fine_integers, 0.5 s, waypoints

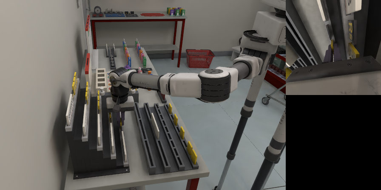R 783 109 50, 0 0 -100, 98 22 0, 5. Base. Camera 661 870 656, 3 -86 -52, -100 -5 3
78342,10921,5012,19576,24515,13,491,0,0,0

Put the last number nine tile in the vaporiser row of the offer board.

78347,10924,4986,19572,24516,-2,2392,21,15,2
